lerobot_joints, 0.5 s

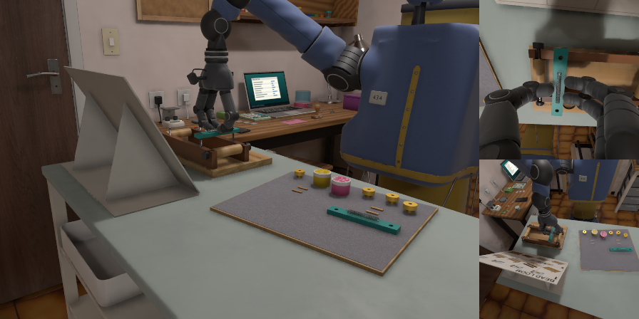R joints 137 33 -128 114 -67 30 -104, 693 -198 100, 0 -1 -100, -4 -100 1, 15, tips 0 -20 159, 15 17 160, -15 17 160. Torso joints 453. Base. Camera 1281 591 319, -62 -73 -29, -76 64 0
{"j1.pos": 136.6, "j2.pos": 33.5, "j3.pos": -128.0, "j4.pos": 113.8, "j5.pos": -67.1, "j6.pos": 30.3, "j7.pos": -104.3, "grip.pos": 10, "thumb_x.pos": 0.0, "thumb_y.pos": -19.8, "thumb_z.pos": 158.8, "index_x.pos": 15.2, "index_y.pos": 17.3, "index_z.pos": 159.7, "middle_x.pos": -15.2, "middle_y.pos": 17.2, "middle_z.pos": 159.9, "t1.pos": 453.3, "forward.pos": 0.0, "left.pos": 0.0, "turn_left.pos": 0.0}

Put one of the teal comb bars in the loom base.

{"j1.pos": 134.6, "j2.pos": 34.2, "j3.pos": -126.5, "j4.pos": 114.0, "j5.pos": -68.2, "j6.pos": 28.8, "j7.pos": -104.3, "grip.pos": 0, "thumb_x.pos": 0.0, "thumb_y.pos": -15.0, "thumb_z.pos": 156.6, "index_x.pos": 15.2, "index_y.pos": 13.4, "index_z.pos": 158.1, "middle_x.pos": -15.2, "middle_y.pos": 14.1, "middle_z.pos": 158.4, "t1.pos": 453.3, "forward.pos": 0.0, "left.pos": -0.1, "turn_left.pos": 0.0}
